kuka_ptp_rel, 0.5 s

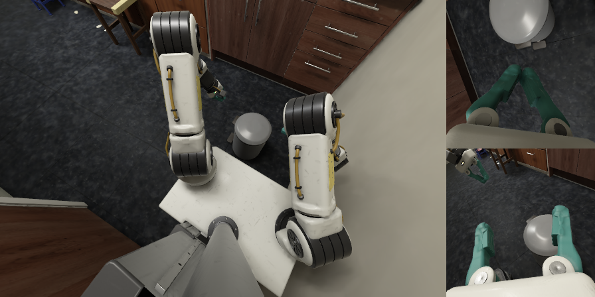R joints -48 56 -49 134 -49 -103 -151, 414 -30 755, 42 87 -27, 89 -44 -4, 72. L joints 37 38 2 112 47 38 -15, 427 322 679, 28 -38 -88, -81 41 -43, 0. Torso joints 467. Camera -11 32 1343, 30 20 -93, 54 -84 0

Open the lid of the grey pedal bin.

L: PTP_REL {A1 4.73, A2 13.52, A3 2.69, A4 -8.60, A5 9.80, A6 3.27, A7 5.83}
L: GRIP(0.4)
